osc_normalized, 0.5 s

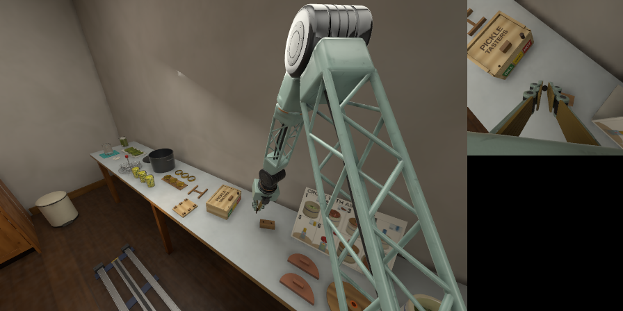R 763 67 139, 36 7 -93, 0 -100 -8, 14. Base. Head 0 27. Camera 71 210 830, 89 0 -45, 0 -100 0

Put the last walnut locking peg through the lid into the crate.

[0.153, 0.457, 0.029, -0.041, 0.039, -0.141, 0.91, 0.000, 0.000, 0.000, 0.000, 0.000]
